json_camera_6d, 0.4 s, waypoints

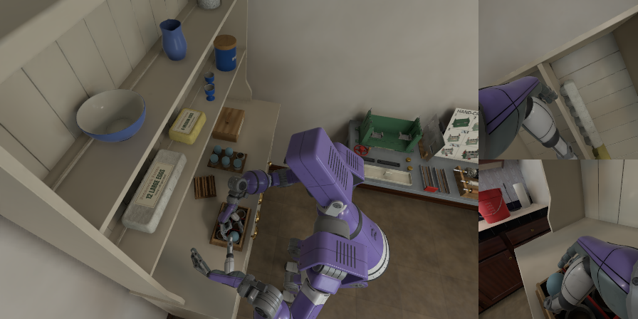R -26 332 1165, 35 92 17, -88 39 -28, 40, tips 15 9 124, 15 83 125, 6 44 68, -10 41 61. L -82 264 804, -32 -82 47, 94 -32 8, 96, tips 15 12 123, 21 -106 124, 4 -106 125, -13 -107 122. Base. Camera 1197, 0 -60 -80
{"right": {"position": [-0.026, 0.332, 1.165], "rotation": [0.328, 0.050, -0.943, -0.876, 0.390, -0.284], "gripper": 0.040, "thumb": [0.015, 0.009, 0.124], "index": [0.015, 0.083, 0.125], "middle": [0.006, 0.044, 0.068], "ring": [-0.010, 0.041, 0.061]}, "left": {"position": [-0.082, 0.264, 0.804], "rotation": [-0.083, -0.470, -0.879, 0.943, -0.322, 0.082], "gripper": 0.096, "thumb": [0.015, 0.012, 0.123], "index": [0.021, -0.106, 0.124], "middle": [0.004, -0.106, 0.125], "ring": [-0.013, -0.107, 0.122]}, "base": [0.000, 0.000, 0.000]}

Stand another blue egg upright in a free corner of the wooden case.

{"right": {"position": [-0.082, 0.190, 1.222], "rotation": [0.080, 0.085, -0.993, -0.994, 0.078, -0.073], "gripper": 0.038, "thumb": [0.015, 0.011, 0.124], "index": [0.015, 0.083, 0.125], "middle": [0.006, 0.044, 0.074], "ring": [-0.010, 0.040, 0.065]}, "left": {"position": [-0.082, 0.264, 0.804], "rotation": [-0.083, -0.470, -0.879, 0.943, -0.322, 0.082], "gripper": 0.096, "thumb": [0.015, 0.012, 0.123], "index": [0.021, -0.106, 0.124], "middle": [0.004, -0.106, 0.125], "ring": [-0.013, -0.107, 0.122]}, "base": [0.000, 0.000, 0.000]}
